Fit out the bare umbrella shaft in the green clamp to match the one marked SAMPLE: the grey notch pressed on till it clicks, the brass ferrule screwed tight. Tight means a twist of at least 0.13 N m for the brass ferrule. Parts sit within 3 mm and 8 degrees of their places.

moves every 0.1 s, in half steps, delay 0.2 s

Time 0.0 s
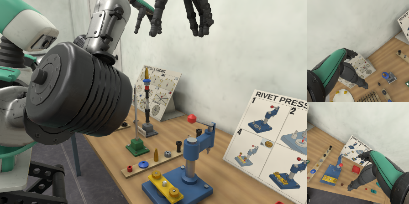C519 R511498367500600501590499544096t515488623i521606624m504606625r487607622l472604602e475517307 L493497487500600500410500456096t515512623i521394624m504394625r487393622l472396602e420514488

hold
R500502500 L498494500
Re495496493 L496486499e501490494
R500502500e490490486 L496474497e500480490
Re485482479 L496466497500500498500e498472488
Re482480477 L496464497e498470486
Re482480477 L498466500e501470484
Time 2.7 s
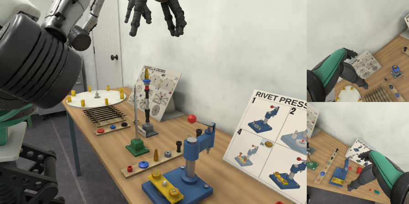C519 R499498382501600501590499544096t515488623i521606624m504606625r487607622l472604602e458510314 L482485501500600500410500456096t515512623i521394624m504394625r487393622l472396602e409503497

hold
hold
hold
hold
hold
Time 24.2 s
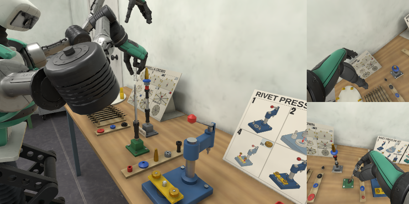C519 R481532434492593537597500523003t515534624i517559626m506545563r490542557l478541552e469517331 L481485501500600500410500456096t515512623i521394624m504394625r487393622l472396602e409503497

hold
hold
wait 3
R498504502
R498512502
R498516502
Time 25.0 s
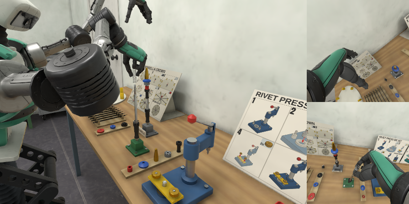C519 R480533434491593537597500523003t515534624i517559626m506545563r490542557l478541552e469518330 L481485501500600500410500456096t515512623i521394624m504394625r487393622l472396602e409503497

R500516500t502509497
R500522498
R498530498
R498536500
R500538500e497508493
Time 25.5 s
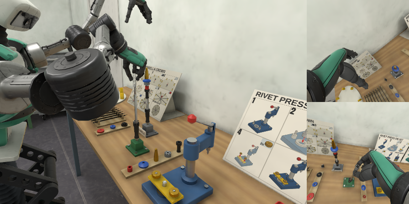C519 R480538434491593537597500523003t516534624i517559626m506545563r490542557l478541552e469520330 L481485501500600500410500456096t515512623i521394624m504394625r487393622l472396602e409503497

R500542500
R498546500
R498560500
R498572500
R498580500
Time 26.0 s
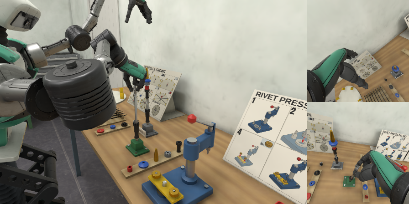C519 R480548434491593537597500523003t516534624i517559626m506545563r490542557l478541552e468523328 L481485501500600500410500456096t515512623i521394624m504394625r487393622l472396602e409503496

R498580500
R498572500
R496562499
R496546501
R498528502
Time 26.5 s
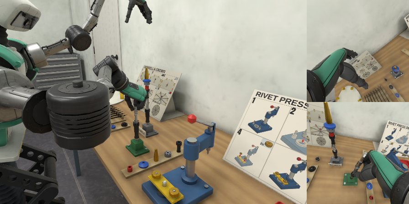C519 R480568434491593536597500523002t516534624i517559626m506545563r490542557l478541552e467531326 L481485501500600500410500456096t515512623i521394624m504394625r487393622l472396602e409503496

R498512502
hold
hold
Rt501504499i500495498
Rt501500500i500499500
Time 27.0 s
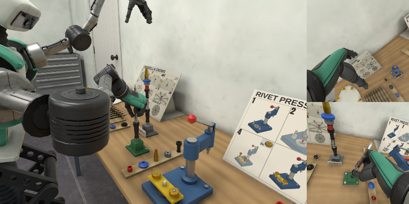C519 R480575434491593537597500523002t516535624i516559626m506545563r490542557l478541552e467534326 L481485501500600500410500456096t515512623i521394624m504394625r487393622l472396602e409503496

R498498500t500499500i500501500
Rt500498500i500501500
Rt500497500i500502500
Rt500497500i500502500
Rt500492500i500508499m500498503r500499502l500499502
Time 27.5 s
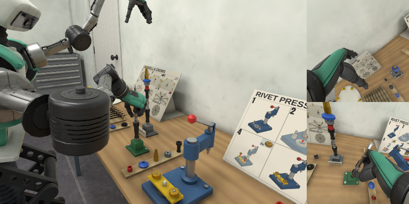C519 R480575435491593537597500523005t516533624i516562626m506545563r490542557l478541552e467534326 L481485502500600500410500456096t515512623i521394624m504394625r487393622l472396602e409503497

Ri499507499m500499504r500498506l500499504
Rm500499507l500499503
Rm500500506l501498503
Rm500500502r500500502l501499503
Rm500500502r500500502
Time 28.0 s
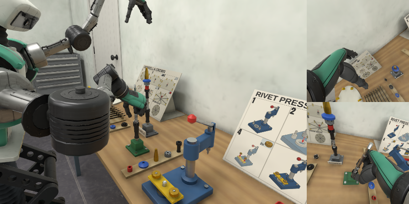C519 R480575434491593537597500523016t515525624i515570625m506543569r490540562l478540555e467534326 L481485501500600500410500456096t515512623i521394624m504394625r487393622l472396602e409503497

R501498492m500500502r500500502
R506498477r500500502l500500502
R518500466m500500502r500500502
R538508464498500500500
R562520470
R581530477496500499500m500501501e494498489
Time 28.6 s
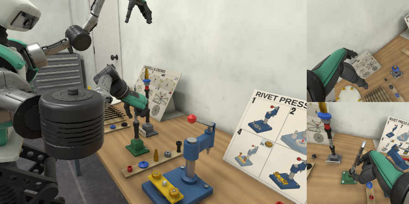C519 R482575431491593536597500523017t515525624i515570625m506543573r490540566l478539559e465533321 L481485502500600500410500456096t515512623i521394624m504394625r487393622l472396602e409503496

R590534482496500499500e501500504
R596534483496500497500e505504509
R596536481496500497500
R594536481496502499500
R586536484496502499500
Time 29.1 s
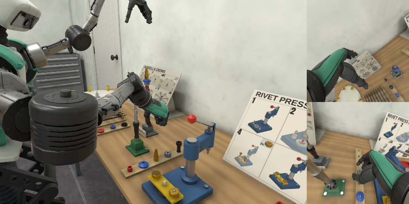C519 R503582425492594533597500523017t515525624i515570625m506544574r490540566l478539560e463533319 L481485502500600500410500456096t515512623i521394624m504394625r487393622l472396602e409503497

R575538490496500497500
R553538497
R526536504498500498500
R507528505
R501514504
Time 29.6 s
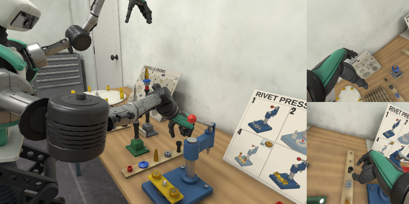C519 R524592422492595530597501523017t515525624i515570625m506544574r490540566l478539560e466536325 L481485501500600500410500456096t515512623i521394624m504394625r487393622l472396602e409503497

hold
hold
hold
hold
hold
hold
